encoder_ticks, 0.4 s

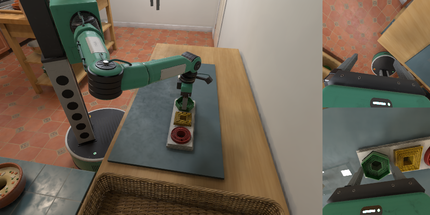R joints 100 92 -110 111 -94 81 -128, 424 -549 862, -2 0 -100, -54 -84 1, 77. L joints 110 50 -95 95 103 -98 46, 602 292 1080, 0 0 -100, 0 -100 0, 110. Torso joints 581. Base. Camera 42 -1161 1448, 29 69 -66, 92 -39 0
3185,3099,793,3312,981,2971,590,77,3294,2611,963,3127,3225,929,2568,110,581,0,0,2048

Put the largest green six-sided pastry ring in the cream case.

3174,3094,786,3308,976,2953,591,71,3294,2612,963,3127,3225,929,2568,110,581,0,0,2048
